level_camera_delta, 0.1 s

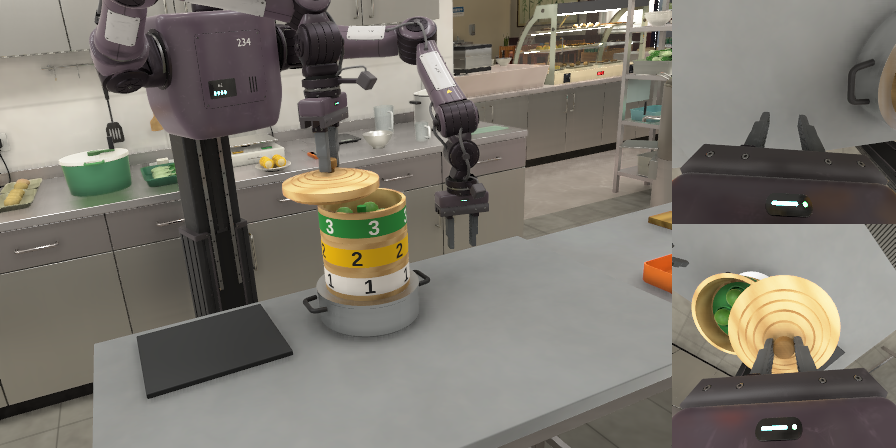R -32 224 985, 0 100 0, -38 0 -92, 28. L 251 480 1187, 0 100 0, -99 0 -11, 40. Base. Camera 584, -3 33 94, 100 8 0

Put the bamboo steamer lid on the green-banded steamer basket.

R526496545500500500472 L500500500 B500500500
